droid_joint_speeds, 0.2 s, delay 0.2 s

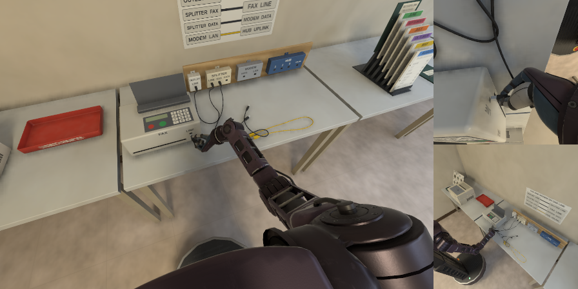R joints 23 14 -13 74 59 -66 146, 571 -76 59, 70 70 -13, -33 15 -93, 0, tips 9 32 105, 14 49 107, 5 38 53, -8 36 47, -18 35 43. Torso joints 685. Base. Head -19 55. Camera 119 -25 655, 54 -18 -82, -32 -95 0

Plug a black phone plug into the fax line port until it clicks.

[0.00, 0.00, 0.00, 0.00, 0.00, 0.00, 0.00, 1.00, 0.000, 0.000, 0.000, 0.000, 0.000, 0.000, 0.000, 0.000, 0.000, 0.000, 0.000, 0.000, 0.000, 0.000, 0.000, 0.000, 0.000, 0.000, 0.00, 0.00, 0.00]
